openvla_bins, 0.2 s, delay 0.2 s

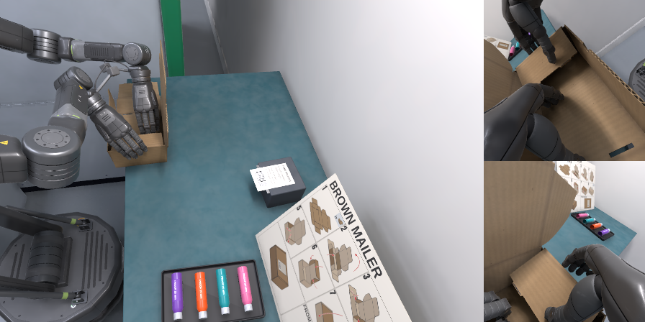R -318 -56 935, 23 52 82, 66 53 -53, 70, tips 17 4 125, 21 89 125, 4 89 125, -12 90 122, -28 92 108. L -334 -132 1073, -8 63 78, -24 -77 59, 96, tips 15 8 123, 21 -106 124, 4 -106 126, -13 -107 121, -28 -103 103. Base. Camera 1671, 9 -61 -79

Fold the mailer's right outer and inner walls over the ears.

128 128 128 128 128 128 195 127 128 128 128 128 128 128 128 128 128 128 128 128 128 128 128 128 128 128 128 128 253 128 128 128 128 128 128 128 128 128 128 128 128 128 128 128 128 128 128
